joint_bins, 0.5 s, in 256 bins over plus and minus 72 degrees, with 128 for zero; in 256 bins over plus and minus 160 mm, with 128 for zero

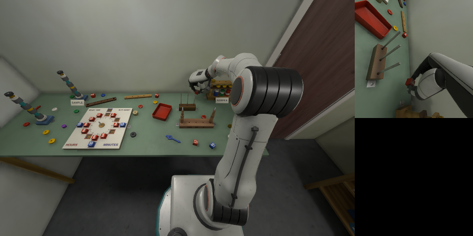R joints 7 20 95 30 45 -109, 735 9 869, 29 -18 -94, 55 84 0, 8, tips 22 45 176, 22 87 178, 10 63 90, -14 58 81, -31 59 73. Torso joints 348. Base. Head 0 50. Camera 18 156 1410, 64 0 -77, 0 -100 0

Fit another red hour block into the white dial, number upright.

112 119 128 119 135 135 0 128 128 128 128 128 128 128 128 128 128 129 127 128 128 128 128 128 128 128 128 128
